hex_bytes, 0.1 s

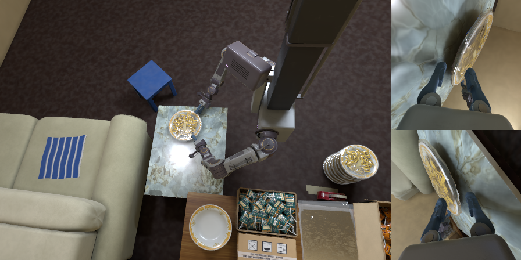R -164 1537 719, -61 53 -59, 38 85 37, 36. L -189 1538 517, -45 53 72, -28 -85 45, 36. Base. Camera 1987, -11 93 35, 99 12 0

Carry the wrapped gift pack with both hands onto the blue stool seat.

8027DC8538008008008007FE82284E800800800800800800800
